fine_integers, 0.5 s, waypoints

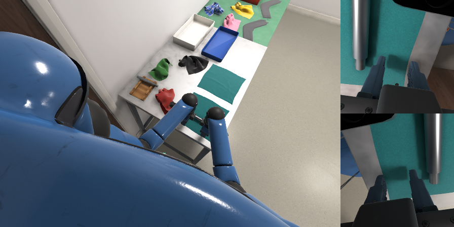R 437 4 28, 0 0 -100, 100 -6 0, 40. L 445 135 27, 0 0 -100, -100 6 0, 40. Base. Head 30 64. Camera 84 32 861, 38 22 -90, 50 -87 0
43739,364,2776,-22894,-21494,69,4001,44478,13464,2749,21505,-22828,25,3968,0,0,0,5238,11135

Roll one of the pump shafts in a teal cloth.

43824,393,1497,-22892,-21490,38,5001,45103,13356,1259,21556,-22881,-56,3968,0,0,0,5238,11135
